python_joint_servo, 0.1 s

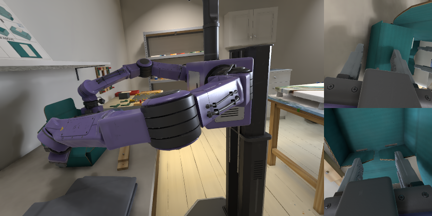R joints 107 11 56 59 -33 -88 -18, 618 -88 71, 1 1 -100, 99 -13 1, 62. L joints 88 50 81 83 -46 -43 28, 650 162 75, 41 -65 -64, -11 -73 67, 54. Torso joints 666. Base. Camera 294 727 363, -3 -97 -25, -99 5 -9
right.servo_j([1.868, 0.186, 0.984, 1.025, -0.569, -1.543, -0.314])
right.gripper.move(0.062)
left.servo_j([1.537, 0.874, 1.408, 1.447, -0.803, -0.748, 0.491])
left.gripper.move(0.054)
torso.move(0.666)
base.move(0.000, 0.000, 0.000)

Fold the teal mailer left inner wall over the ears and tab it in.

right.servo_j([1.824, 0.167, 0.981, 0.974, -0.563, -1.550, -0.337])
right.gripper.move(0.064)
left.servo_j([1.529, 0.855, 1.413, 1.417, -0.790, -0.761, 0.481])
torso.move(0.665)
